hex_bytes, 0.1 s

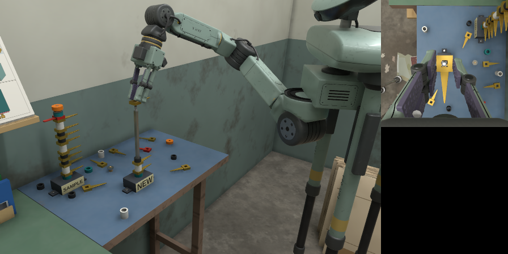R -155 293 941, -26 90 -35, -81 0 59, 25. Base. Camera 608, 1 39 92, 100 -3 0

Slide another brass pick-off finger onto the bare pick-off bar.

7F17FC80B800800800DDF800800800
